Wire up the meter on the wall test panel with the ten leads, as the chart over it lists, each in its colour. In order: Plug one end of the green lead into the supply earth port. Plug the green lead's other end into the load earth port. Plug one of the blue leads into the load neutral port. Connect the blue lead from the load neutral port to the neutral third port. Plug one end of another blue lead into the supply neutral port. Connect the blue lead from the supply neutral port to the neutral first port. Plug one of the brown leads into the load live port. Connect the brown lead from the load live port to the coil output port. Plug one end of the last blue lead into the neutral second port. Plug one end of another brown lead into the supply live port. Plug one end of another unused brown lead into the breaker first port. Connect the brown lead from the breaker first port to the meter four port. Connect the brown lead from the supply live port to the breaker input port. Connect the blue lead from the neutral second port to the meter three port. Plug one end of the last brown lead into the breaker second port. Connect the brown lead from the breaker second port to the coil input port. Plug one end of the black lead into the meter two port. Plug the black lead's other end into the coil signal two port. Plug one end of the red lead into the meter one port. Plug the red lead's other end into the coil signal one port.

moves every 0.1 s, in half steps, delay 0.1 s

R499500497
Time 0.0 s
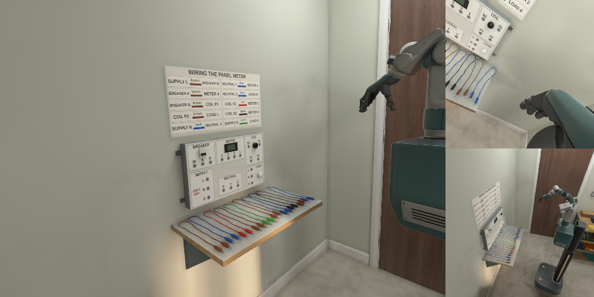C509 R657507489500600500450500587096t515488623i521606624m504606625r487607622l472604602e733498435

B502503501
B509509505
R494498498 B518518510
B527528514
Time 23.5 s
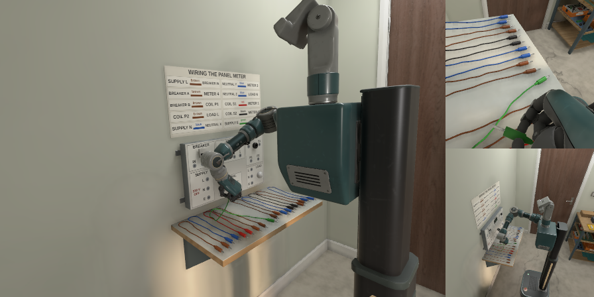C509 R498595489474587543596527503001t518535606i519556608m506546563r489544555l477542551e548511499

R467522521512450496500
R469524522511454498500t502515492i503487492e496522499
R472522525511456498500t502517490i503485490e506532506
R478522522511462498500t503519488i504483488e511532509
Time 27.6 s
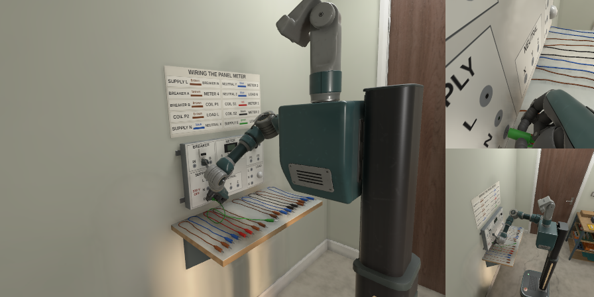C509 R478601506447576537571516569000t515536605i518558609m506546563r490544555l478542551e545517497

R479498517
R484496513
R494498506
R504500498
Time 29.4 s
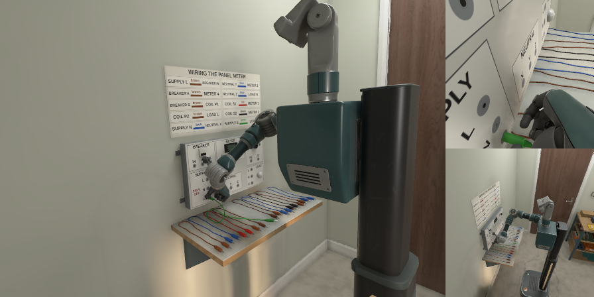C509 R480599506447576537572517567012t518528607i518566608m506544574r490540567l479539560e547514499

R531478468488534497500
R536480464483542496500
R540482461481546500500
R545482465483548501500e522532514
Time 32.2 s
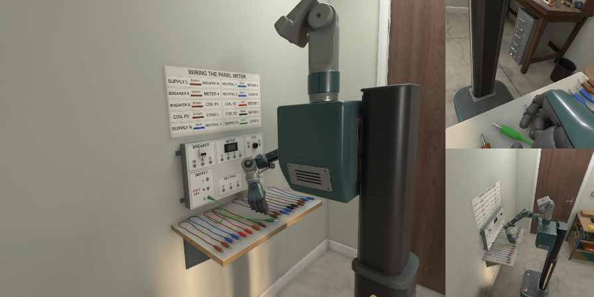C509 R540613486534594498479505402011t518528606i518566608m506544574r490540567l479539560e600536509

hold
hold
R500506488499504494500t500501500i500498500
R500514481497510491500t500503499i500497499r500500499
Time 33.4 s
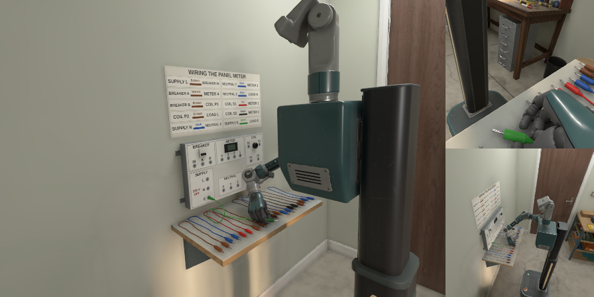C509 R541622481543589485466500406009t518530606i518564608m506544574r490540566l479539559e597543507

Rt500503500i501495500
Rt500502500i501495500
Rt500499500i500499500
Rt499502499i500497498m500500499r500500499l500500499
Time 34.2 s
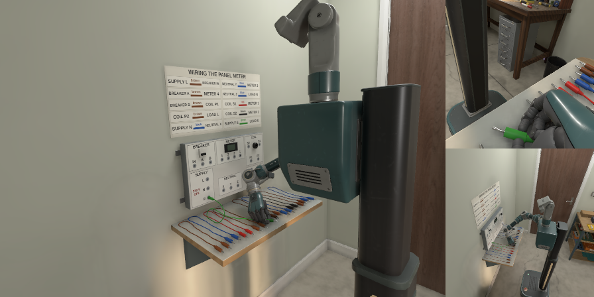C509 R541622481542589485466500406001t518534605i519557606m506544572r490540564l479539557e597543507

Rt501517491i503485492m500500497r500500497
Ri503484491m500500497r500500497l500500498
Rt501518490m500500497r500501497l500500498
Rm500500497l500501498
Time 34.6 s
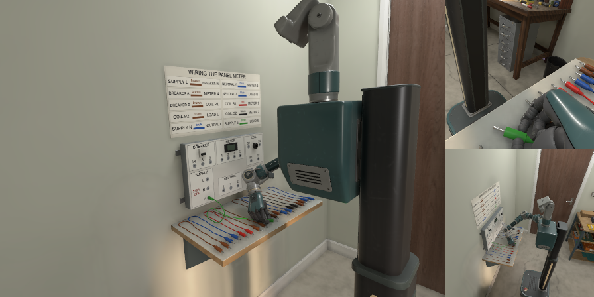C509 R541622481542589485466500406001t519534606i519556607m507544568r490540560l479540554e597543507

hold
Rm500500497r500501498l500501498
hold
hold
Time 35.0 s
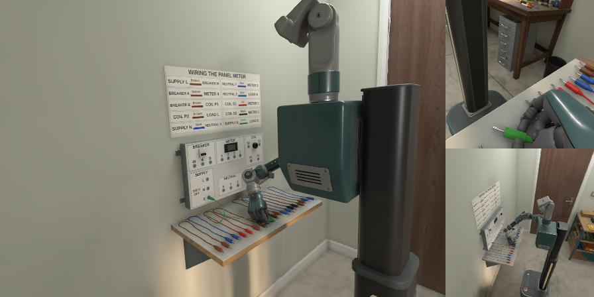C509 R541622481542589485466500406001t519535606i519556607m507544565r490541558l479541552e597543507

R502490497t502521487i504482488m500501499r499501499l500501499
R502480497t502522485i504480486
R502472497503498499500t502522486i504480487r500502499
R501466496507494500500t501518489i503484490m500501499
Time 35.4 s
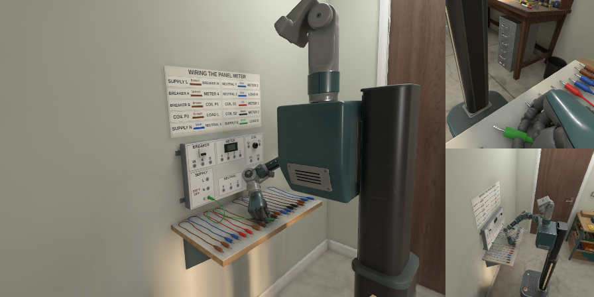C509 R541620481542589485466500406001t518535606i519556607m507545563r490542556l478542551e598542508

R501464496513486502500t501513492i503487493m500501498r500501499l500501499
R501464496519478503500t501511493i502489494m500500499
R501462498524470507500
R503460502528462509500m500500501l500499501
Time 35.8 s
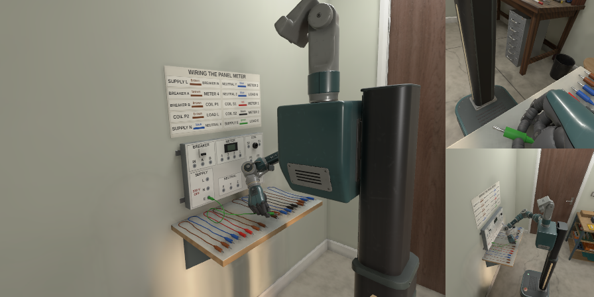C509 R542613481542591498476509403001t518535606i519556608m507546561r490543555l478543550e598537509

R506458509528458509500
R509458515525454509500
R511460524519452510500
R512462529517452511500
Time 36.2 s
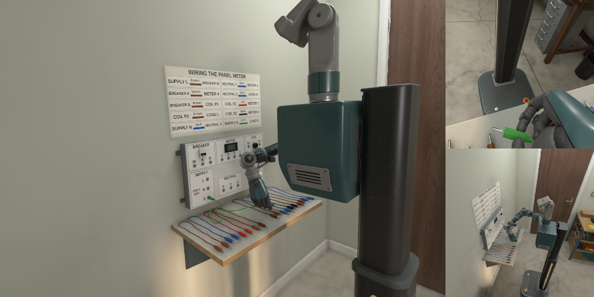C509 R542604485531591528505527404002t518534606i520556608m507546562r490543555l477542551e598530510

R514464533515450510500
R515466539512450510500
R515470543509448508500
R516474549507448507500
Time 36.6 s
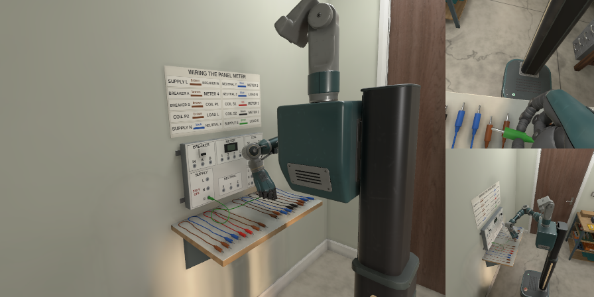C509 R544596494510589545537539415002t518534606i520556608m507546562r490543555l477542551e602524511

R517480554507448504500
R516484556507448504500e540480493
R515490558506448502500e536484493
R513494561506446499500e532490492
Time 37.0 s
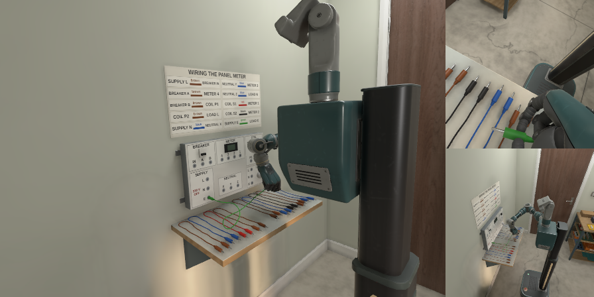C509 R547592506487587548564544437002t518534606i520556608m507546562r490543555l477542551e611520510

R510498562507446497500e532492492
R507502562507448497500e529492493
R505508561508448498500t502515492i501487493r500500501l501500500
R503514562511448498500t502517490i501485491
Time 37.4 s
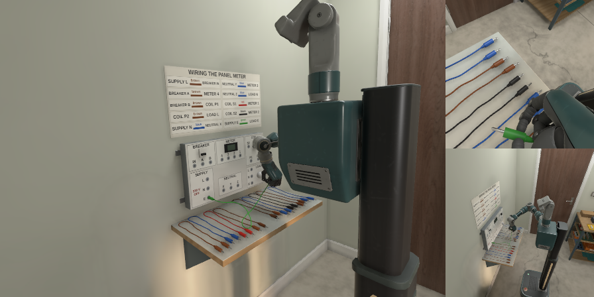C509 R549591519470585542584545469002t518534606i520556608m507546562r490543555l477542551e617518508

R498516561512448496500t502515492i501487493
R495520559512448496500t502517490i502485491
R491522557513450499500t502519488i502483489
R489524553513452502500t503521486i503481487
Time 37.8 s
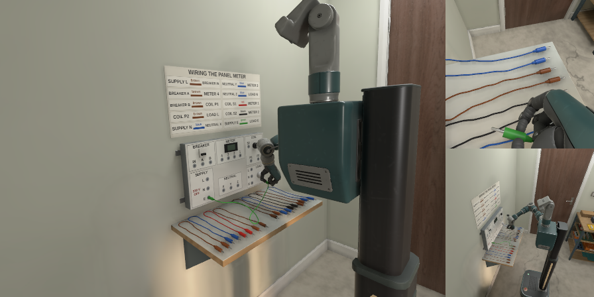C509 R548595533457584534590544507001t518535606i520556608m507546562r490543556l478542551e621518507

R486526546512456503500t503523484i504479485
R482524541512460503500t503524484e507504497
R482520534511466505500e504504498
R485516523508472505500e504506498
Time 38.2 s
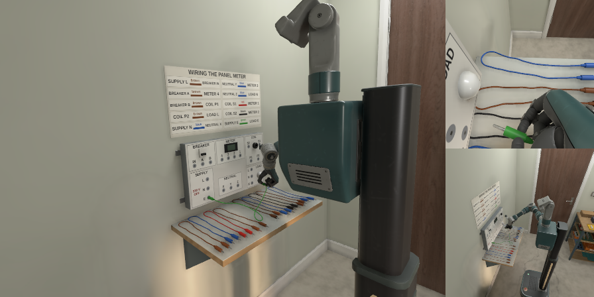C509 R544601544446580524581543540001t519535606i519556608m507546562r490543556l478542551e623520506

R489512517505480503500e503502499
R491508511505486503500t503522485i505480485
R492504504503492502500t502518489i504483489r500500499
Rt501513492i503487492m500500499r500501498l500501499
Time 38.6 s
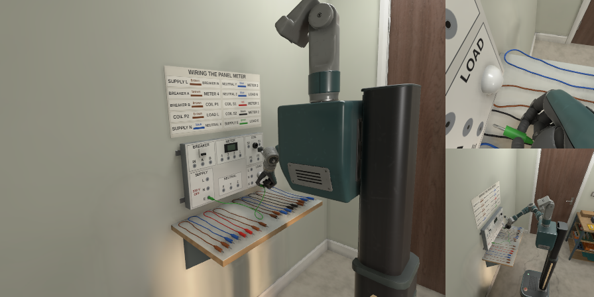C509 R541604548440578518572543555000t519536606i518556608m507546562r490543556l478542551e623520506

R499498497t501511493i502489494
Rr499500500
Rm500500501l501499501
hold
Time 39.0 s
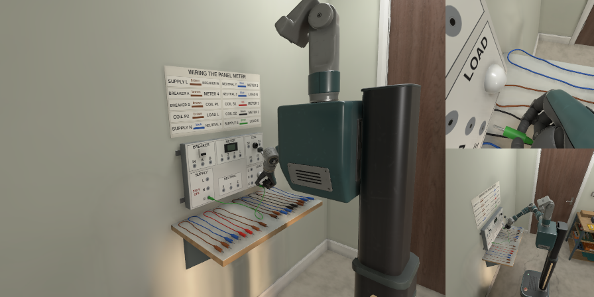C509 R541604549440578518571543556001t519535606i518556608m507546561r490544555l478543550e623521506

R498498499502498501500
R493500500502494501500
R491500503503492502500
R489500502503492502500
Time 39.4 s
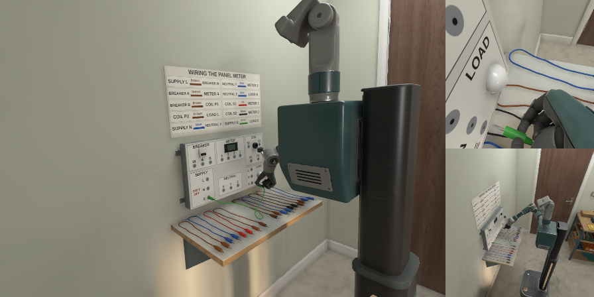C509 R541604549439577517570543557001t519535606i518556608m507546562r489543555l478542551e623521506

R493500500503494502500
hold
hold
R499498497
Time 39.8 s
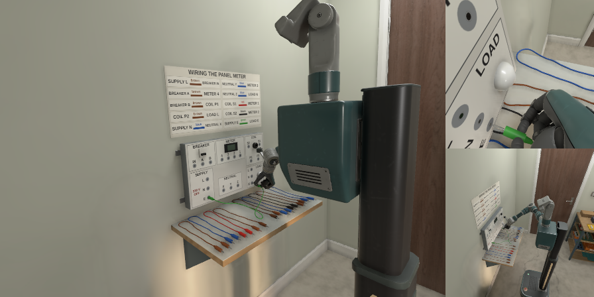C509 R539605550437576516567543561001t519535606i519556608m507546562r489543555l478542551e623521506

R498498499
R496498499
R494498501
R496498502
R498496503
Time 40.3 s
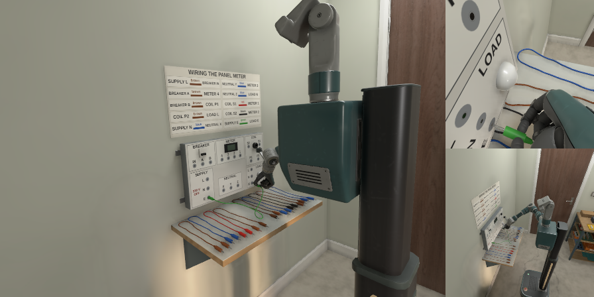C509 R538605550437576516567543561001t519535606i519556608m507546562r489543555l478542551e622521506

R497494505
R497492505503500502500
R495492504507502504500
R493494507511502509500t500512494
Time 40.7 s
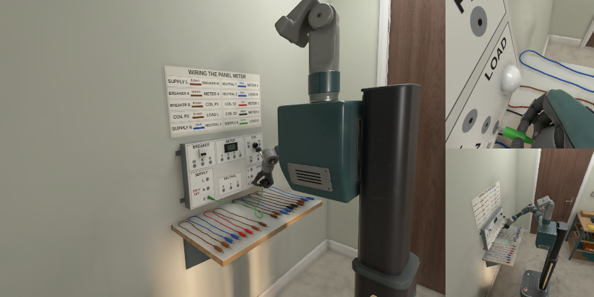C509 R538604552437576516567542561001t519535606i518556608m507546562r489543555l478542551e622521506

R489496509514502512500t500514493i503487492
R486496510510502507500t501516491i504484490
R485494509505502503500t502519489i504482488
R485494509t503521487i505480486
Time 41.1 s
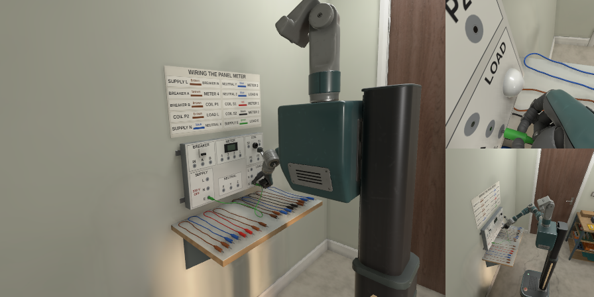C509 R536603554433570523565542563001t518535606i518557608m507546562r489543555l478542551e622523506

R483494511t504523486i505479484
R481494514t504523485i505478483
R480494516
R481494514
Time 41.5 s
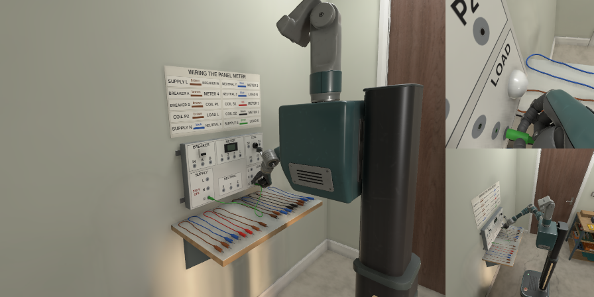C509 R535603555433570524566542563001t516535606i518557609m507546562r489543555l478542551e620523506

R479494517
hold
R481496514
R492498504
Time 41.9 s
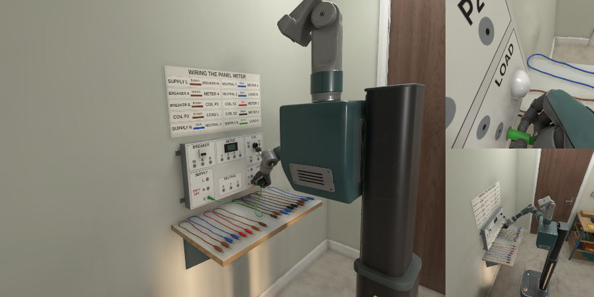C509 R535603555433570524566542562001t515536605i518557609m507546562r489543555l478542551e620523507

R502500497
R503500495
hold
hold
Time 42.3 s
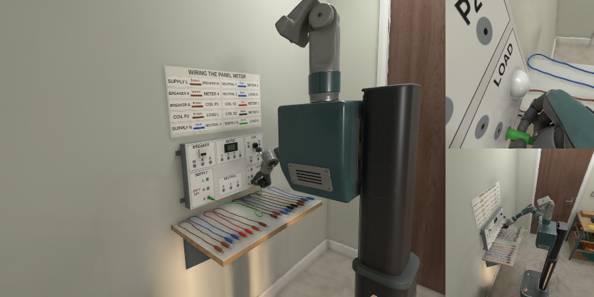C509 R535603555432570524565542563001t516535605i518557609m507546562r489543555l478542551e621523506

R497500498500498500500t504518490i504482488
Rt501506497i501493496
R498500499t500499500i500501500
R501498498i500501500
R508492496t500499500i500501500
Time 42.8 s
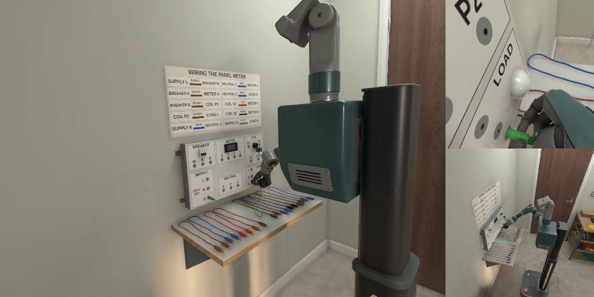C509 R535603555432570524565542563002t516535605i518558609m507546562r489543555l478542551e621523506

R514484493498502499500t500499500i500501500
R522478485497506498500t500495501i500505500m500500501
R526474479493512496500t500489501i499511499m500499505r500499502l500499501
R533472472487520491500t500486501i498515499m500498507r501498506l501498505
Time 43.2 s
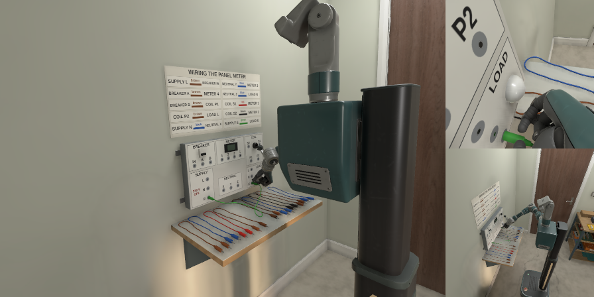C509 R538600554433570524567542562006t516532606i518560609m507546562r489543555l478542551e624522505

R540474464482530488500t499489500i498512499m500498507r501496506l500499504e508478498
R546476459477536487500t500494500m500500506r500498506l501499506
R552476460475540491500m500500505r500500504
R562478464473544494500r500501503l501499504
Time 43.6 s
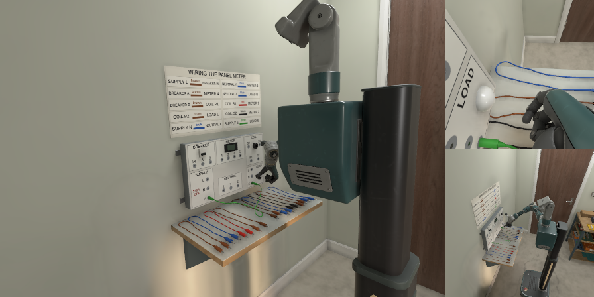C509 R547595548444578528581543541027t515518607i516575608m507543571r490540562l478540556e627518504

R569480469473546497500t501500500r500500502l500500502
R571484475474546500500l500500501
R574490479476546503500r500500501
R576498483480548506500
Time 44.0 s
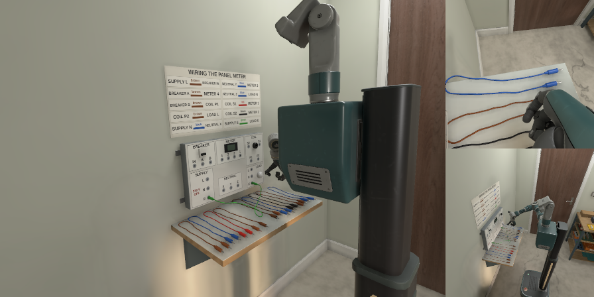C509 R562591541456585529589545503027t516518607i516576608m507544574r490540565l479539559e634517501

R577504488482550505500
R578510491486550503500
R577516493487550501500
R571522494488550497500
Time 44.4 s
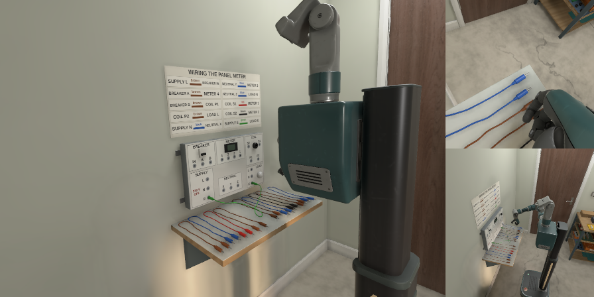C509 R579592539464587533581547465027t516518607i516576608m507544574r490540566l479539559e643517494

R564528497488550492500
R557534497485548490500
R549536499482546488500
R537538498477542487500e472500525
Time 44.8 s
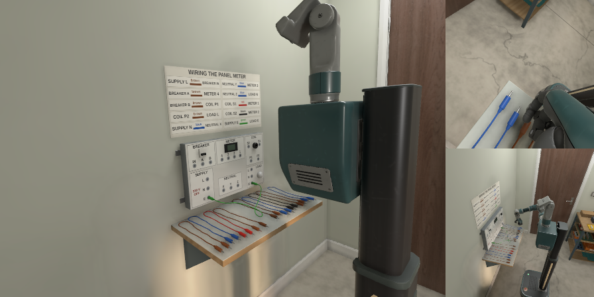C509 R594598539481592535564538433027t516518607i516576608m507544574r490540566l479539559e646519492

R527538499473540487500
R519534500472536489500
R514532500471530490500
R509524501471524493500
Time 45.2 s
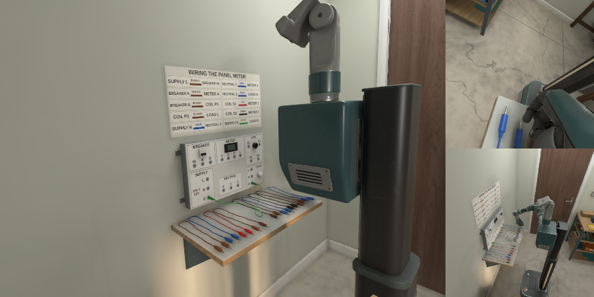C509 R602607539499598519542518411027t516518607i516576608m507544574r490540566l479539559e638520498

R504518501474518495500
R501510498485510497500
hold
hold
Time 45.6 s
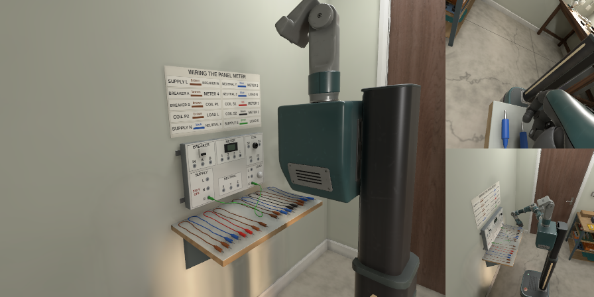C509 R603611539505600501530500405027t516518607i516576608m507544574r490540566l479539559e629523503

hold
R505508492
R514518485
R519522482501498498500
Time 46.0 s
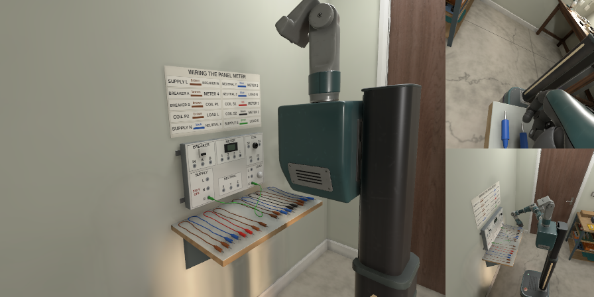C509 R604612538504600501530500405027t516518607i516576608m507544574r490540566l479539559e630524503

R518522483
R512520486500498500500
R505518492
R501516496
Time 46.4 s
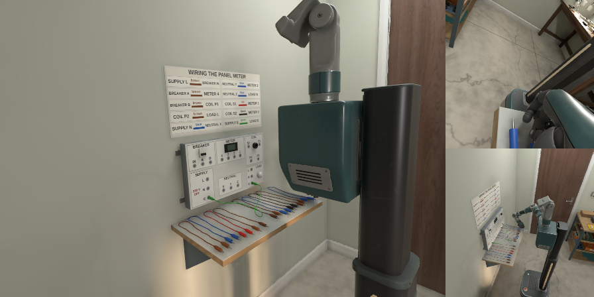C509 R607617535505600502531500405027t516518607i516576608m507544574r490540566l479539559e631525502

R499514497500496500500
R499508502502486501500
R497504505502476501500
R493500510500476500500
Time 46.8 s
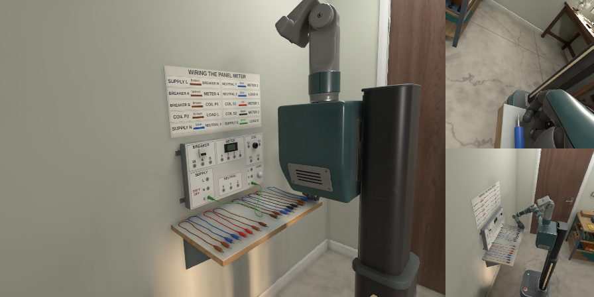C509 R607620535504600502536500407027t516518607i516576608m507544574r490540566l479539559e630526502

R490498512500482500500
R485498516500490500500
R484498521
R481498521
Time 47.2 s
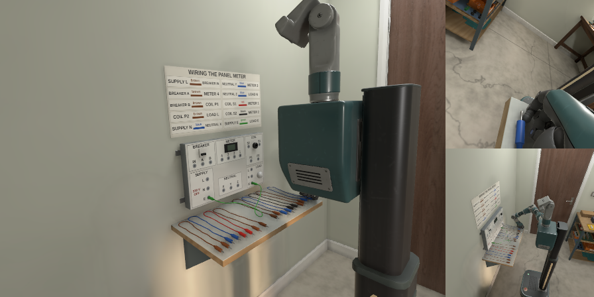C509 R605621539504600502548500412027t516518607i516576608m507544574r490540566l479539559e626527504

R483496518503502499500t500503500i500497500
R492484509503512499500t501505500i501495500
R501472498500524500500i501495500
R504468493501532498500i500495500
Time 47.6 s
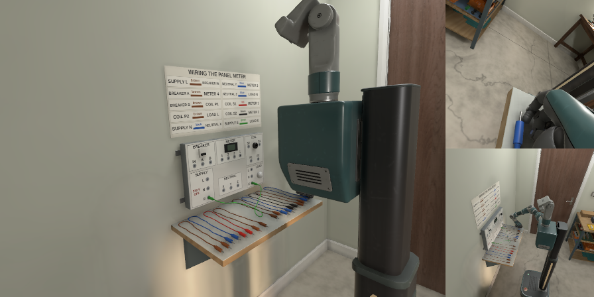C509 R602619543504600503545500411024t517520607i516574608m507544574r490540566l479539559e622527505

R503472495504538498500i500495500
R501480496507544497500t500501500
R503486495509548494500t499500499i500497499
R503488495510550492500t500509497i502490496m500500498r500500498l500500498
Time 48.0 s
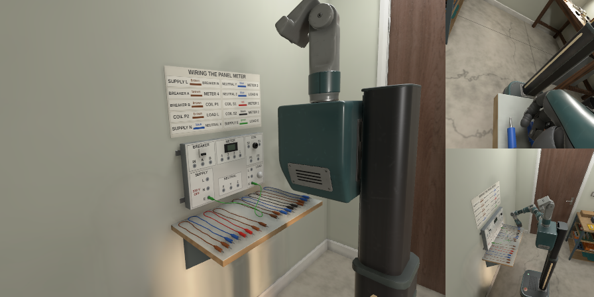C509 R603614543507600504518503402018t517523607i517567608m507544574r490540566l479539559e627526504

R505488496510550492500t500504500i500499500m499500500r500499500l501500500
R504490501507550493500t501505499i501496499m500500499r500500499
R502492504505550492500t500499501i499505502m500500501r500500501l500500501e506496499
R501494506501552491500m500500501e501498498
